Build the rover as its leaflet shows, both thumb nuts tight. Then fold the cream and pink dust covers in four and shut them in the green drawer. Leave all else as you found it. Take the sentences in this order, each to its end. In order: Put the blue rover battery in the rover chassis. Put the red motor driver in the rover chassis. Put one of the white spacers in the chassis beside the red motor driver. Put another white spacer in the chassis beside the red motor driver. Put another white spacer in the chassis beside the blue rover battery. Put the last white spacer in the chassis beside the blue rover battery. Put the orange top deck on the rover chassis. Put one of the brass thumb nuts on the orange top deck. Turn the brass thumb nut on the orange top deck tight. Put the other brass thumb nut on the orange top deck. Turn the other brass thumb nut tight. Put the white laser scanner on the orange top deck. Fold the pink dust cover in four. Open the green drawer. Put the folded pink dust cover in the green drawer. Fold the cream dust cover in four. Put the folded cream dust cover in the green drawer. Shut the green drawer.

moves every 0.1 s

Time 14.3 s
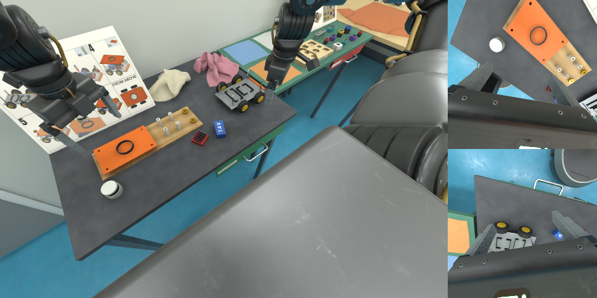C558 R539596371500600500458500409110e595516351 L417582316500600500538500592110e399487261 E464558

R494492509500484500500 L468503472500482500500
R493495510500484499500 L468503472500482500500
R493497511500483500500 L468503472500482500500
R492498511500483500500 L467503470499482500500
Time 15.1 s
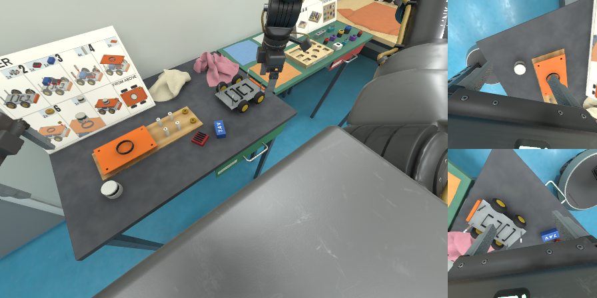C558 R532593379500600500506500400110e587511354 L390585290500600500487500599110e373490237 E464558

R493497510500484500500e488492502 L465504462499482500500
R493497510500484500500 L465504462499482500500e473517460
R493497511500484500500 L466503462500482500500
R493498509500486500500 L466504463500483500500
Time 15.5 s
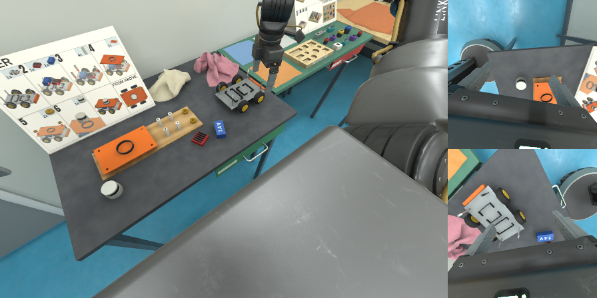C558 R530592383500600500526500403110e582508355 L377586276500600500466500594110e362497219 E464558

R495498506501489500500 L465504463499482500500
R498499503501494500500 L466504464499482500500
L467503464500483501500
L472503469500486501500
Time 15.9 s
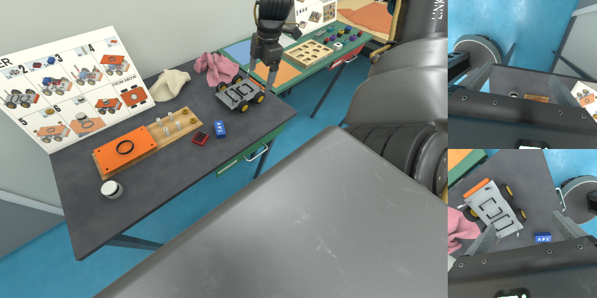C558 R529591385500600500536500407110e580508356 L362588259500600500441500581110e356502202 E464558

L480502477500489500500
L488502487499493500500
L495501495
Le502496501
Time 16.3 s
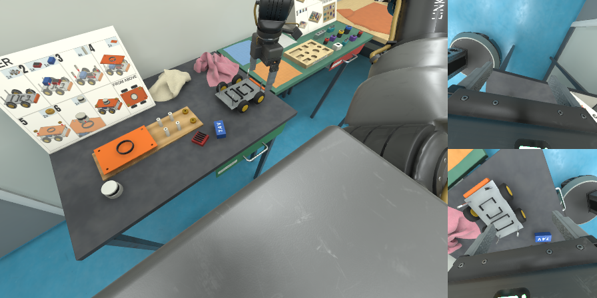C558 R529591385500600500536500407110e580508356 L357589255501600500434500575110e355505195 E464558

hold
R500499500
R498499499500500500497
R493502495500501500500
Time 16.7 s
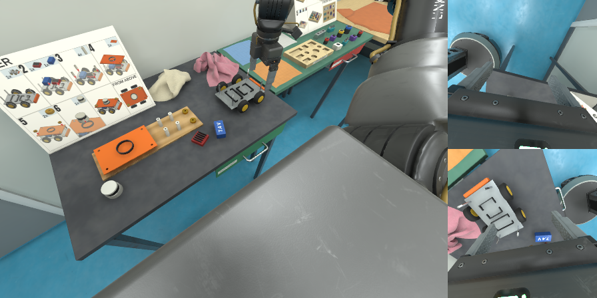C558 R528591385500600500536500407107e580508356 L357589255500600500434500575110e356504196 E464558

R486505489500502500496
R477507481500503500500
R469509476500504500497
R464510472500504500500e473496507
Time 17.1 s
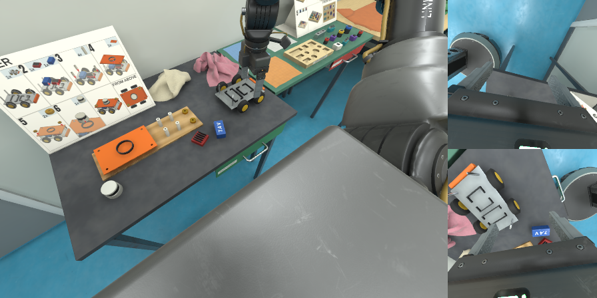C558 R518594377500600501531501405100e575508358 L357589255500600500434500576110e355504196 E464558

R463511471499505500497e470496507
R464511471499505500500e468498507
R464511472500505501500e467500507
R466513474500504501500e466501506
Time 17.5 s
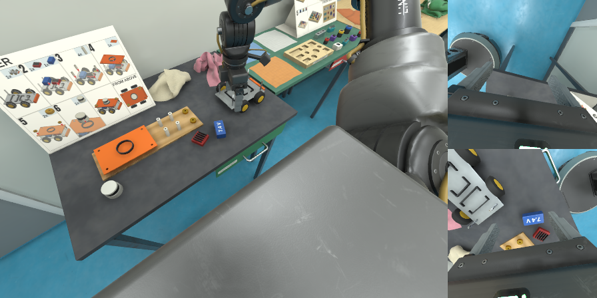C558 R503599365500600501524501403097e561507361 L357589255500600500434500576110e356504196 E464558

R468516475499504501500
R475525481
R483531487500501500500
R490529492
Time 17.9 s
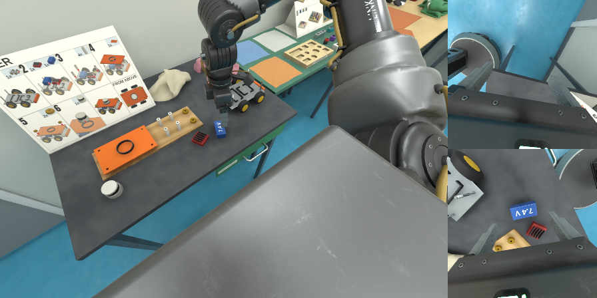C558 R493610358501600500521500402097e548511364 L357589255500600500434500576110e356504196 E464558

R495520496
R498510498
R500503499
hold
hold
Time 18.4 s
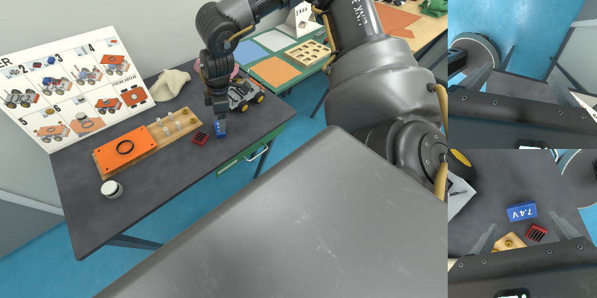C558 R492614357500600500521500402097e545515365 L357589255500600500434500576110e356504196 E464558

R500501501500500500496
R500504501
R500509500500500500494
R500516500
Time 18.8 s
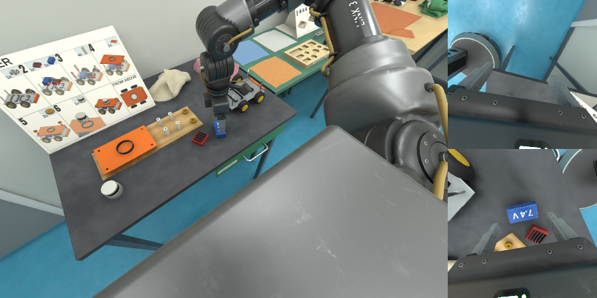C558 R492616357500600500521500402091e545516365 L357589255500600500434500576110e356504196 E464558

R500523500e500523507
R500526501
R500525501
R500519500
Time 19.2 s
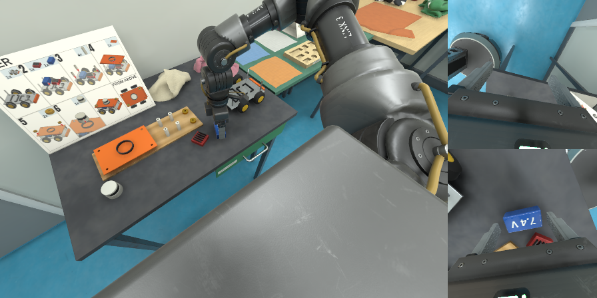C558 R492625357501600500521500402091e543525367 L357589255500600500434500576110e356504195 E464558

R500513500
R500507500
hold
R501500500
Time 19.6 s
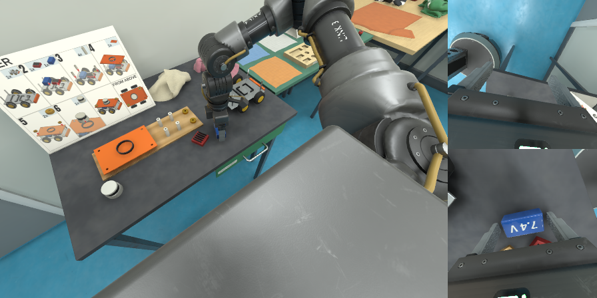C558 R492629357500600500521500402091e543528368 L357589255500600500434500576110e356504196 E464558

hold
hold
hold
R500500500500500500460
R500500500500500500460
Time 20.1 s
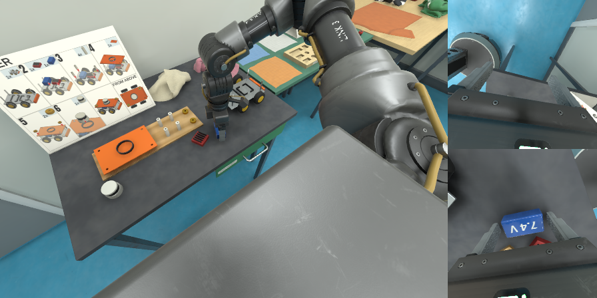C558 R492629357500600500521500402084e543528368 L357589255500600500434500576110e356504196 E464558

R500500500500500500460
R500500500500500500460
R500500500500500500490
R500500500500500500490
R500500500500500500490
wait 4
R500492500
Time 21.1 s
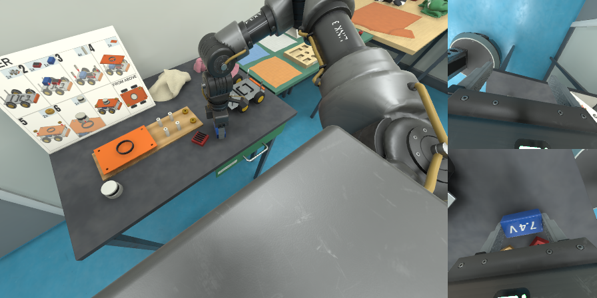C558 R492629357500600500521500402069e543528368 L357589255500600500434500576110e356504196 E464558

R500482500500499500500
R500469501
R500460501500499500500
R501455502500498500500e510469492
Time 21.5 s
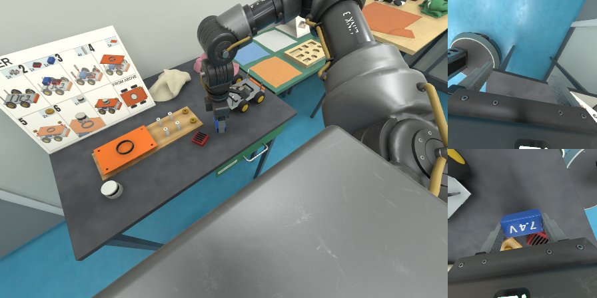C558 R492618358500600500522500403069e546521366 L357589255500600500434500576110e356504196 E464558

R502456505500497500500e511470491
R504464515500495500500e513477492
R508473526500492500500e514485494
R511480536499490500500
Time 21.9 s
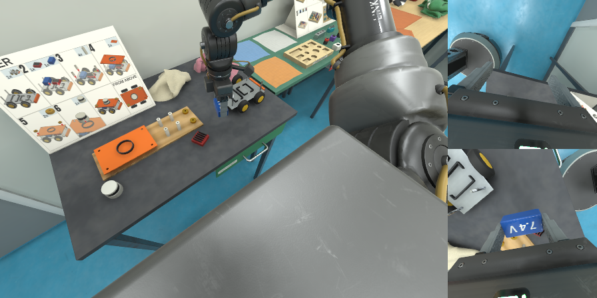C558 R494603364500600500530500405069e551511364 L357589255500600500434500576110e356504196 E464558

R513485541500489500500
R514490543500488500500
R514494543501488500500
R515499544501488500500
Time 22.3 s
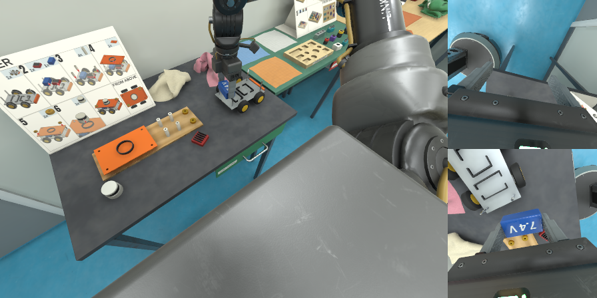C558 R500599381500600499545500411069e555510363 L357589255500600500434500576110e355504196 E464558

R515503544501489500500e497502501
R514506541501490499500
R512509536501491500500
R508515524501494500500
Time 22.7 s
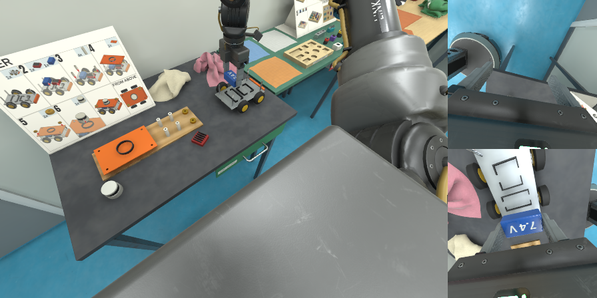C558 R505601398500600500558500419069e553512364 L357589255500600500434500576110e355504196 E464558

R505522513501497500500e497520507
R502526505
R501527501
R499521499500500500500
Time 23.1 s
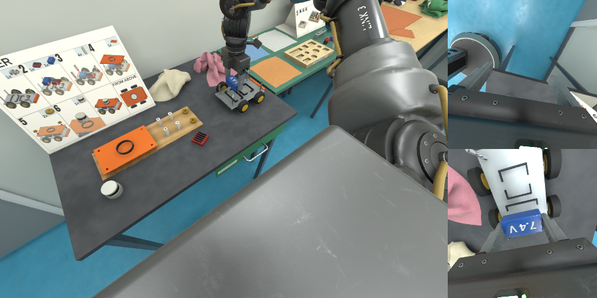C558 R507611401500600500560500420069e553519366 L357589255500600500434500576110e356504195 E464558

R499514499
R500506500e501508502
hold
R501500500
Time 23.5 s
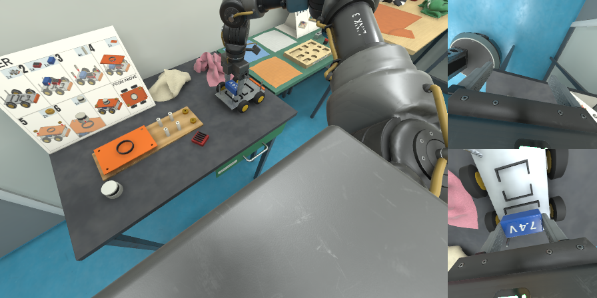C558 R507615401500600500560500420069e553523367 L357589255500600500434500576110e356504196 E464558

hold
hold
R500502499
R500504499
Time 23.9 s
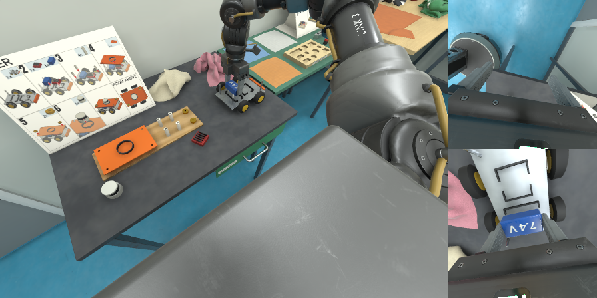C558 R507615401500600500560500420069e553523367 L357589255500600500434500576110e356504196 E464558

R501507500
R501508500
R501508500
R500506500
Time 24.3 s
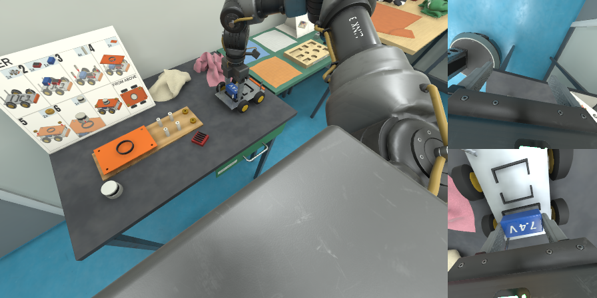C558 R507619401500600500560500420069e553525367 L357589255500600500434500576110e356504196 E464558

R500505500
R500504499
R500503499e503507501
R500503499e503508501
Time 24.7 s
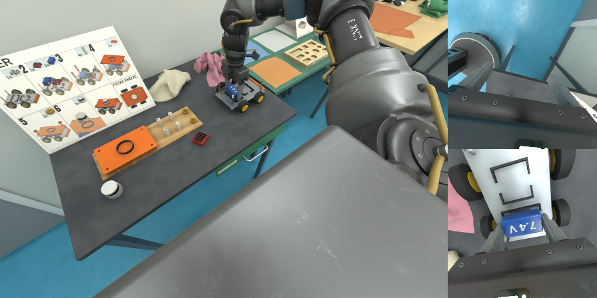C558 R507620401500600500560500420069e553527368 L357589255500600500434500576110e356504196 E464558

Re501506501
hold
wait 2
R501502500
R501500500
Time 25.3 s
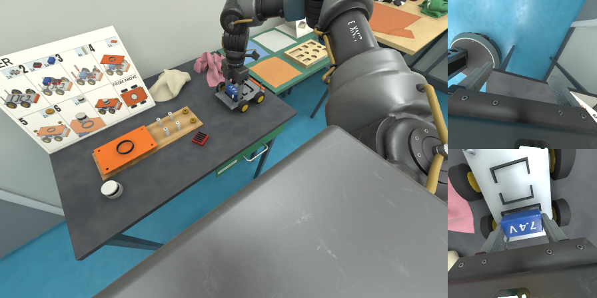C558 R507620401500600500560500420069e553528368 L357589255500600500434500576110e356504196 E464558

R501499500
R501498500
hold
R500500500
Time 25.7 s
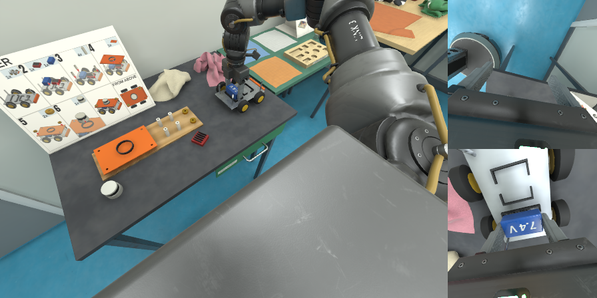C558 R507619401500600500560500420069e554528368 L357589255500600500434500576110e355504196 E464558

R500502500
R500503500
R500502500
R500501500
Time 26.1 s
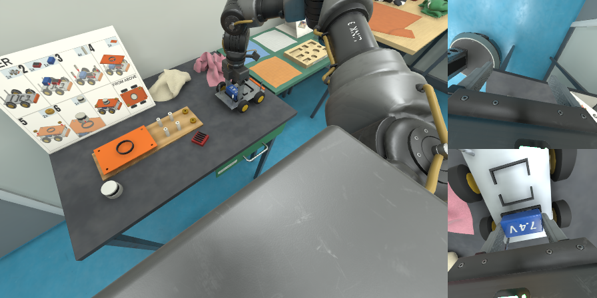C558 R507621401500600500560500420069e553528368 L357589255500600500434500576110e356504196 E464558

hold
R500500500
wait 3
R500501500
R500502500
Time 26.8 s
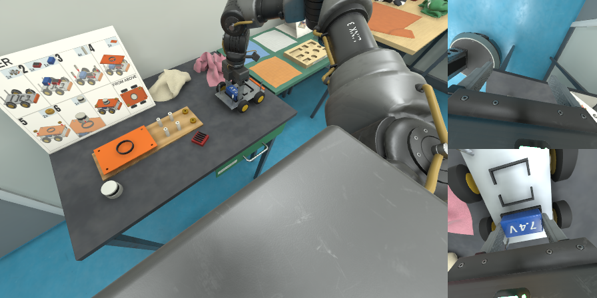C558 R507621401500600500560500420069e553529368 L357589255500600500434500576110e356504196 E464558

R500503500
R500504500
R500504500
R500505500
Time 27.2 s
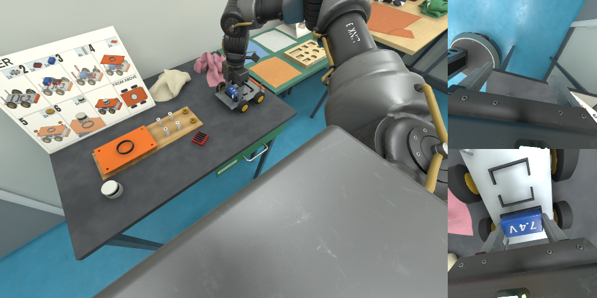C558 R507622402500600500560500420069e553529369 L357589255500600500434500576110e355504196 E464558

hold
R500506500
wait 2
R500504500
R500503500
R500501500
R500499500
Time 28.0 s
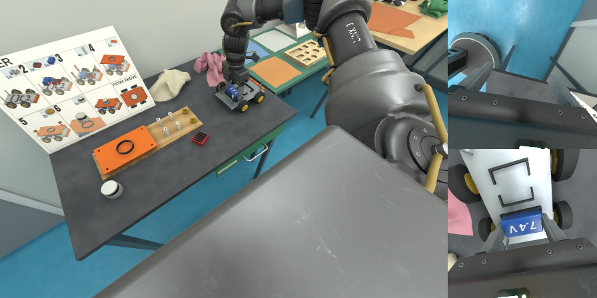C558 R507622401500600500560500420069e553529368 L357589255500600500434500576110e355504196 E464558

R500498500
R500497500
hold
hold
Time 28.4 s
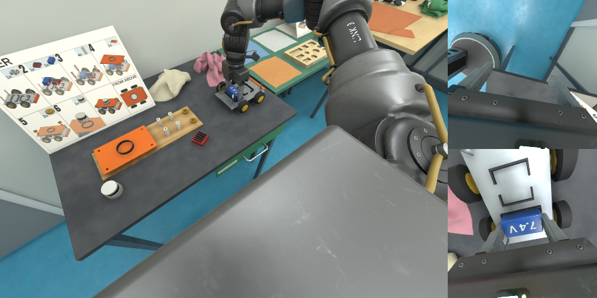C558 R507621401500600500560500420069e553529368 L357589255500600500434500576110e356504196 E464558

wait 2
R500501500
R500502500
R500504500
R500505500
